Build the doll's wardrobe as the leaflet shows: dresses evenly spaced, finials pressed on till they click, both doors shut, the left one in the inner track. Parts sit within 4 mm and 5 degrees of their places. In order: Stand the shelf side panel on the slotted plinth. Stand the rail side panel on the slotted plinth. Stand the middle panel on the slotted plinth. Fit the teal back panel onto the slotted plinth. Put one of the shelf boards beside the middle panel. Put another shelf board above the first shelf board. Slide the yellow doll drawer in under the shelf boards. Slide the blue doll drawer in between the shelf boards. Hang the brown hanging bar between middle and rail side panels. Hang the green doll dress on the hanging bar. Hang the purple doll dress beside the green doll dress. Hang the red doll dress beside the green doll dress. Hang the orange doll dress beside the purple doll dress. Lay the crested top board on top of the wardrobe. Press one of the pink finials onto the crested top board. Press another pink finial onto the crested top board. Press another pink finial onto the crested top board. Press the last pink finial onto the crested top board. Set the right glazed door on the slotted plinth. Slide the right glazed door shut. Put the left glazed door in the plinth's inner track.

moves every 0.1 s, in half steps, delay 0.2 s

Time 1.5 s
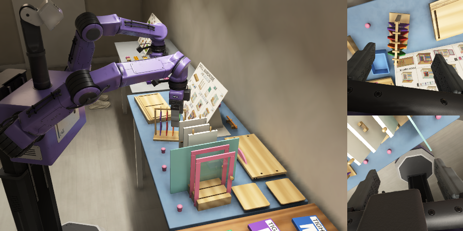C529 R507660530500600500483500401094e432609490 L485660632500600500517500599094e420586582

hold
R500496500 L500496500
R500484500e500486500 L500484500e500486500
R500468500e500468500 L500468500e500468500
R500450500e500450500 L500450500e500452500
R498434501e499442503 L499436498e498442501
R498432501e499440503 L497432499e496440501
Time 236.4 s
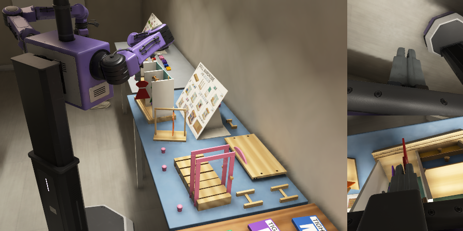C529 R456686685500600500470500595004e490605614 L375657722500600500542500409005e301600681

R526502508
hold
hold
hold
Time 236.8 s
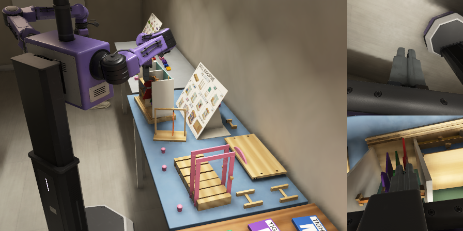C529 R465687689500600499466500594004e492608613 L375657722500600500542500409005e301599681

R499500498501500497500
R499502498503498495500
R511502502
R526502508
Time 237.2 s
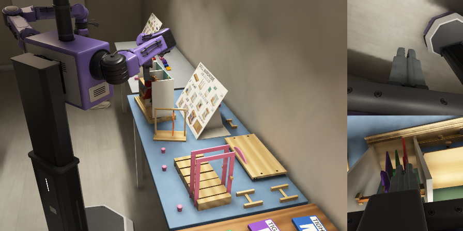C529 R465687689500600500466500594004e492608613 L375657722500600500542500409005e301599681

R538500513
R542500513
R533500510
hold
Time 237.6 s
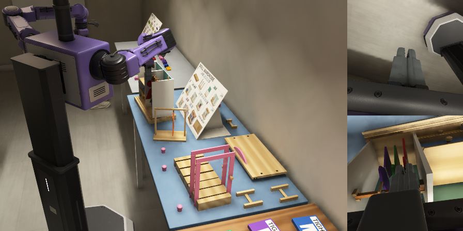C529 R469687690502600501465500594004e492608613 L375657722500600500542500409005e301599681

R507504502
R500508500
R500512500
R500514500
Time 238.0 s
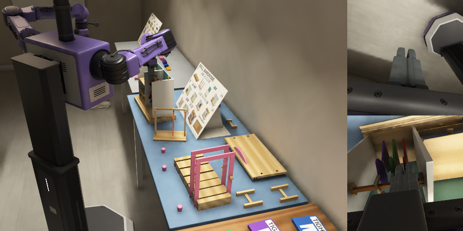C529 R472688691502600501465500594004e492609613 L375657722500600500542500409005e301599681

hold
R500506500
R500502500
hold
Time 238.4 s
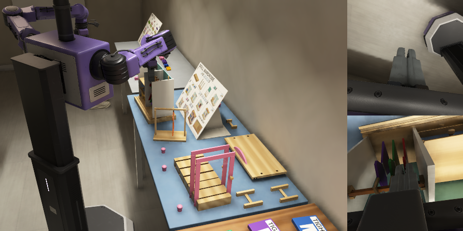C529 R472690691502600501465500594004e492610613 L375657722500600500542500409005e301599681

hold
R500500500500500500510
R500500500500500500508
hold
hold
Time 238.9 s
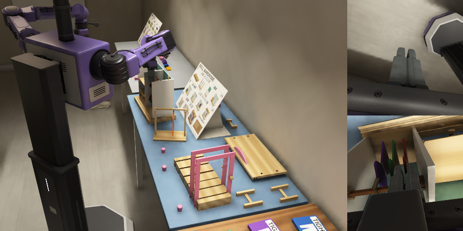C529 R472690691502600501465500594015e492610613 L375657722500600500542500409005e301599681

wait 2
R495488497
R490474495
R487452494e504476492
R487436494500502500500e504468488
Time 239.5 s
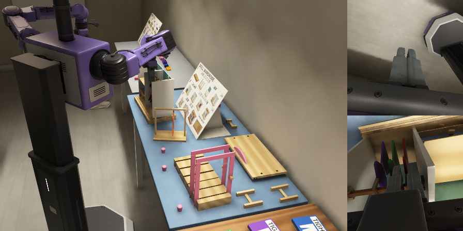C529 R472690691502600501465500594012e492610613 L375657722500600500542500409005e301599681

R492422494500506500500e504462486
R496414493500514500500e501454485
R504424486500530500500e504454482
R511440475500548500508
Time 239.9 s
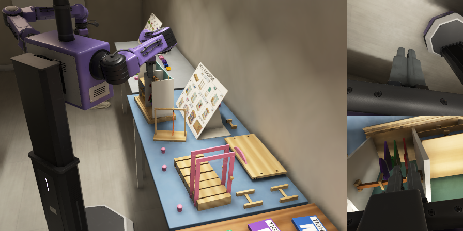C529 R470681690502600501466500594012e493606612 L375657722500600500542500409005e301599681

R521454457501566502500
R532462439501578502500
R545470420501584502500
R552478404501588502500e543448414
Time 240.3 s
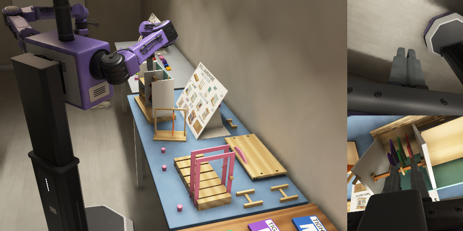C529 R471671687502600501487499599020e494598608 L375657722500600500542500409005e301599681

R557492392501590502500e544454405
R559504387499590503500e543462401
R560518385498590501500e538470401
R560532385498590501500
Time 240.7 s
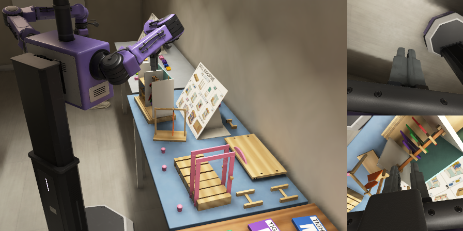C529 R479667674502600501532498595020e500589596 L375657722500600500542500409005e301599681

R559548387498590501500
R557560388500590500500
R555574393500588500500e524504422
R553582395500588500500e524512428
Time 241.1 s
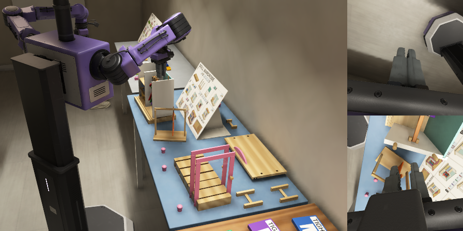C529 R488671657501600500573499569020e506585580 L375657722500600500542500409005e301600681

R551586401499586503500e521518438
R547586408499582503500e518518446
R538572424498568501500e513516458
R528554444500550500500
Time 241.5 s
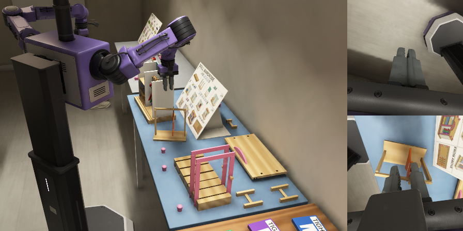C529 R497682640501600500596499527020e510586569 L375657722500600500542500409005e301599681

R516532465499530498500
R509516482
hold
hold
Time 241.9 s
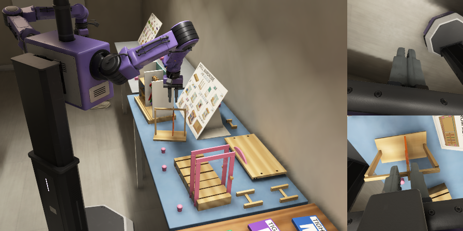C529 R503692630500600500600500496020e512589563 L375657722500600500542500409005e301600681

R500500500
hold
R500502500
R500518500501500502500
R500536500
R500552500499500503500
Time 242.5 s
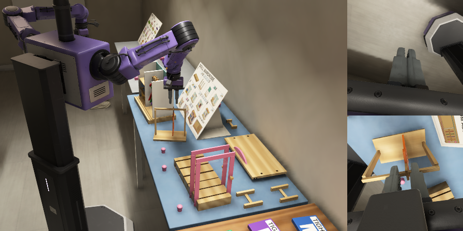C529 R503693630501600499600499494020e512589563 L375657722500600500542500409005e301600681

R501556502499500503500
R500542500
R500524500
hold
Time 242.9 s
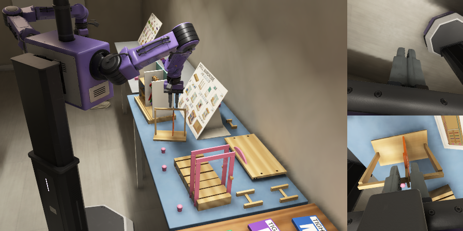C529 R503700630500600499600500494020e513591566 L375657722500600500542500409005e301600681

hold
hold
R500500500500500500480
hold
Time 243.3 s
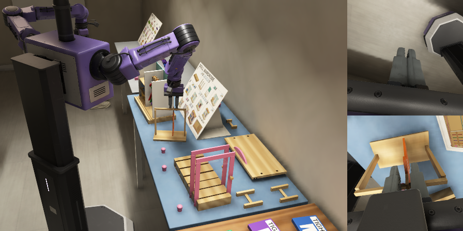C529 R503703630499600499600501494020e513593568 L375657722500600500542500409005e301600681

hold
hold
hold
hold
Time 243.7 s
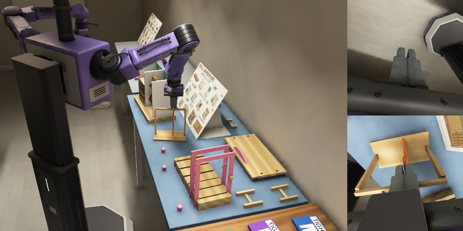C529 R503703630499600499600501494004e513593568 L375657722500600500542500409005e301600681

R500490500
R501482502
R501482515
R501488529e499502517
R504492543
R503492554
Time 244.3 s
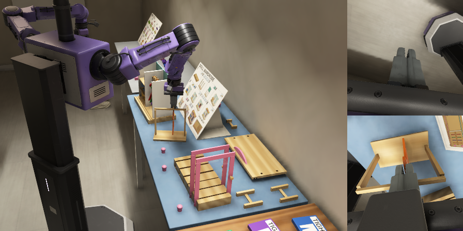C529 R503701630499600499600501494004e513592567 L375657722500600500542500409005e301600681

R505486564500498500500
R504478568500494500500
R498474562502484499500
R489472550502470499500
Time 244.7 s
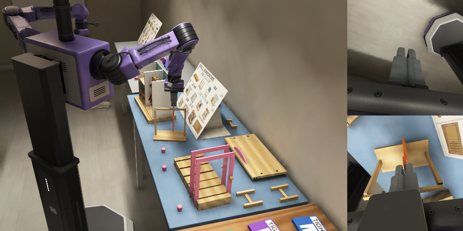C529 R504699637499600498600501494004e512592573 L375657722500600500542500409005e301599681

R467470534503450501500e496502514
R444462523501434502500e496498508
R414456514501422502500e494490506
R392450511500418500500e487482513
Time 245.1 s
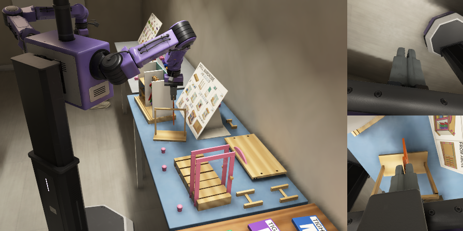C529 R502695646500600499600500507004e511592578 L375657722500600500542500409005e301599681

R376452514502416499500
R369456519500414500500
R370466529501414502500
R372478539501412502500e470504567
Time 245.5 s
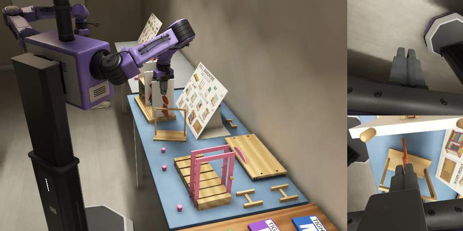C529 R488688648500600499588501548004e509590580 L375657722500600500542500409005e301599681

R377490550501414502500e467516579
R384500556501414502500e465526584
R397506558501414502500e462532582
R414512557501414502500e467540572
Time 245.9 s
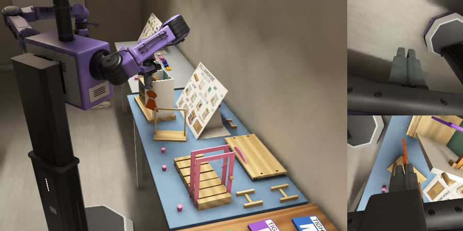C529 R468684653500600499557501582004e504589590 L375657722500600500542500409005e301599681

R446512548503416501500
R482512540503418501500
R526508527503424501500
R559506518503430501500
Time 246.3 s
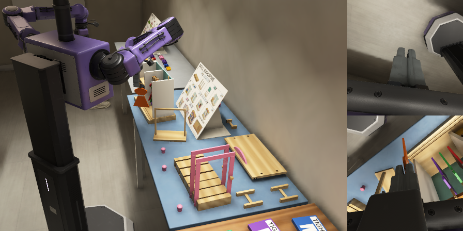C529 R453685662500600499514501599004e499595601 L375657722500600500542500409005e301599681

R584504516500446500500e537538471
R592506517500462500500
R587506519500478500500
R574506519
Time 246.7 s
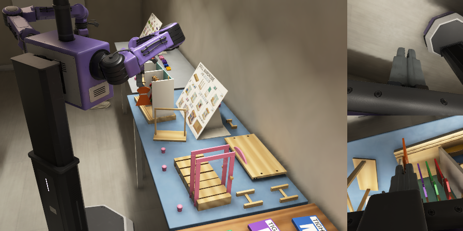C529 R459686666499600500475500597004e502600600 L375657722500600500542500409005e301599681

R547504514
R526502508
hold
hold
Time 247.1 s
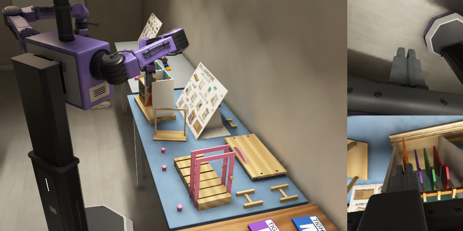C529 R471687669499600500466500594004e505604598 L375657722500600500542500409005e301599681

hold
R499500498501500497500
R502502499501500496500
R513502502
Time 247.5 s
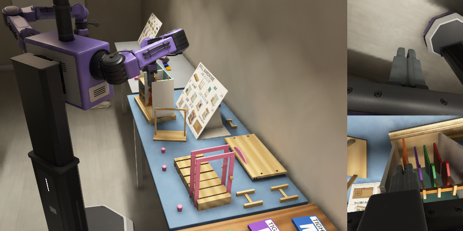C529 R472687669499600500466500594004e505604597 L375657722500600500542500409005e301599681

R526502508
R538500513
R542500513
R533500510
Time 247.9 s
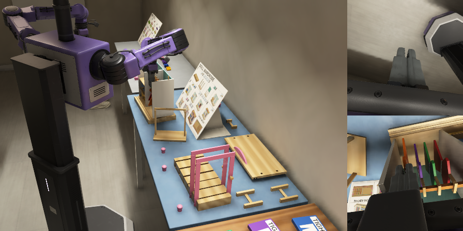C529 R474688670501600500466500594004e505604598 L375657722500600500542500409005e301599681

hold
R507504502
R500508500
R500512500
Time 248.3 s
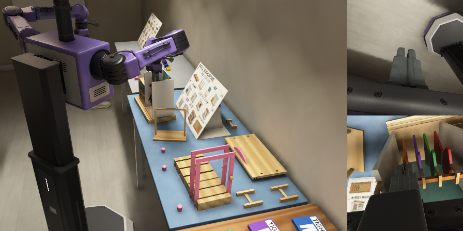C529 R479688672501600500466500594004e506605597 L375657722500600500542500409005e301599681

R500514500
hold
R500506500
hold
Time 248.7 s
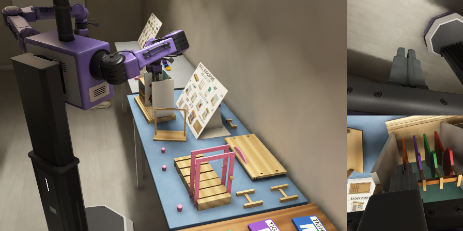C529 R479689672501600500466500594004e506606598 L375657722500600500542500409005e301599681

hold
hold
R500500500500500500510
R500500500500500500508
hold
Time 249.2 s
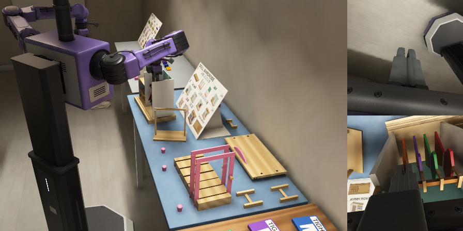C529 R479690672501600500466500594004e506606598 L375657722500600500542500409005e301599681

hold
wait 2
R495488497
R490476495e502490493
R487456494e501482491
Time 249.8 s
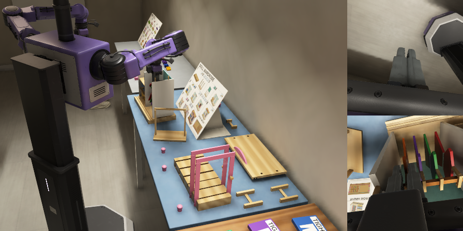C529 R479690672501600500466500594012e505606598 L375657722500600500542500409005e301599681

R489440493500502500500e502474487
R497424491500504500500
R509414482500510500500
R533422461500524500500
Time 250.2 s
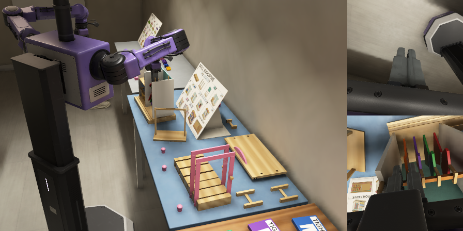C529 R478685671501600500466500594012e506604597 L375657722500600500542500409005e301600681

R559438438500538500518e526462421
R586468412500550500500e539480396
R605496393500556500500e544498380
R617526385500558500500e544516373
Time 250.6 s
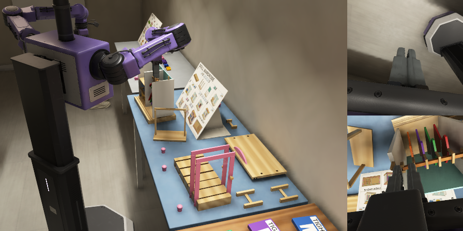C529 R481673667502600501476500597014e508597590 L375657722500600500542500409005e301599681

R619546382499558503500
R619562382499556503500
R617568385498554501500
R617572385500552500500e514552385
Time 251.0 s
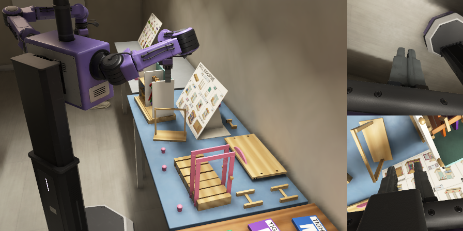C529 R498674650501600501506499600030e515598571 L375657722500600500542500409005e301600681

R617574385500552500500
R617576385500552500500
R617576383497552499500
R617574385497552499500
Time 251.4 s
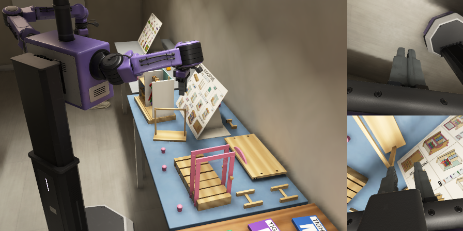C529 R517684633500600501534499594030e518605553 L375657722500600500542500409005e301599681

R617572385497552499500
R616572387500552500500
R615572385500552500500
R617572385500552500500
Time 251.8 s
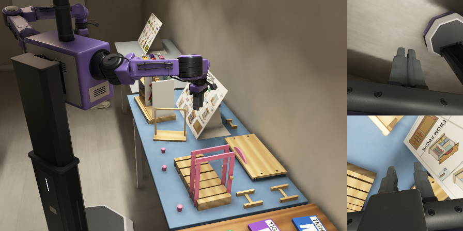C529 R536696616500600500559500581030e517612539 L375657722500600500542500409005e301599681

R617572385499550498500e494526477
R618572386499550498500e500524494
R616570387499550498500e505522509
R613568390499550498500
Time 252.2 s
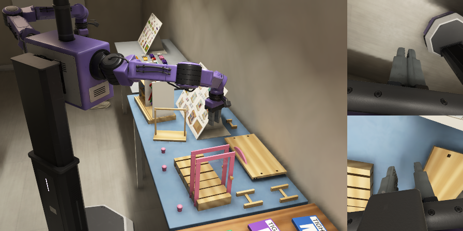C529 R554707598500600500579500562030e516617533 L375657722500600500542500409005e301599681

R609564398499548498500
R590554417499542498500
R570540438501532497500
R541522465
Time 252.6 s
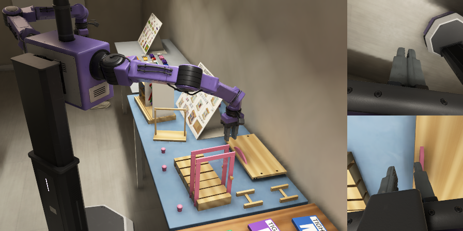C529 R572718581499600500592501538030e517620536 L375657722500600500542500409005e301600681

R520510485
hold
hold
hold
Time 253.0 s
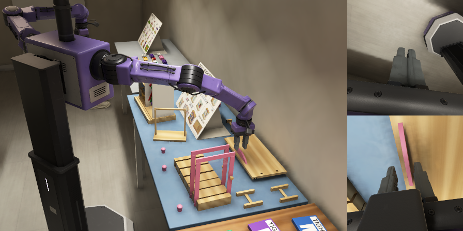C529 R581723573500600500597500525030e518623541 L375657722500600500542500409005e301600681

hold
R503518501
R504536501498502501500
R504554501
R503558503
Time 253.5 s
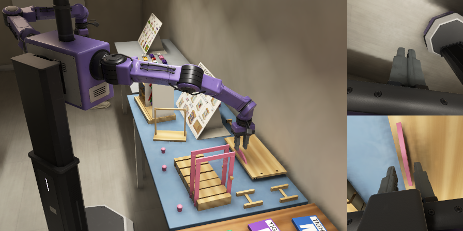C529 R581724573501600500597499525030e518623542 L375657722500600500542500409005e301600681

R501544502500500500500
hold
hold
hold
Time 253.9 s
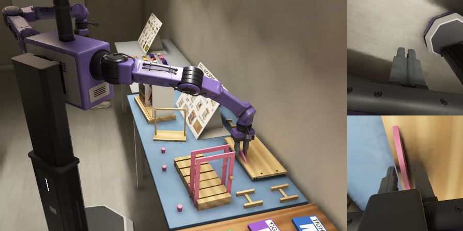C529 R582732574500600499597500524030e519628548 L375657722500600500542500409005e301600681

hold
R500502500500500500470
hold
hold
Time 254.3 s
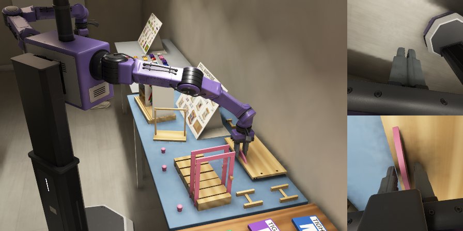C529 R581733574500600500597500524030e519628548 L375657722500600500542500409005e301600681

hold
hold
hold
R500480500
R500458500
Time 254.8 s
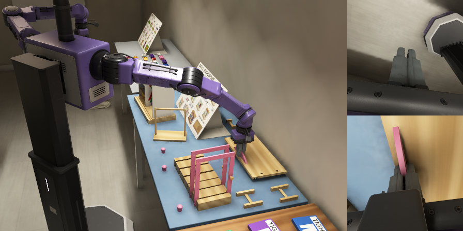C529 R582733574500600500597500525008e519628548 L375657722500600500542500409005e301600681

R500430500
R499408496
R494380494e481456420
R490358491
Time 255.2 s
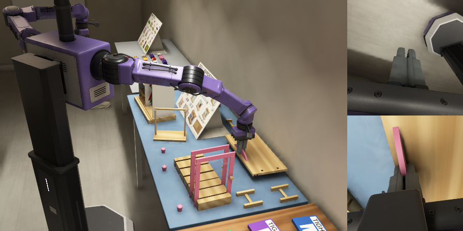C529 R582727573499600499597501524008e519626546 L375657722500600500542500409005e301600681

R489338493
R488328496
R488322508
R488320521
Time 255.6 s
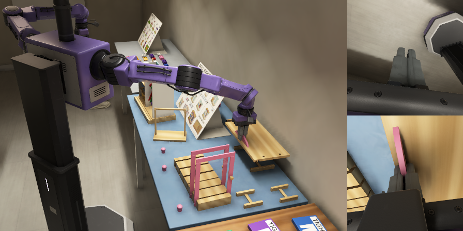C529 R580706572499600499597501524008e516619533 L375657722500600500542500409005e301599681

R488322540
R486328558499498498500
R481340582499496498500
R476354603
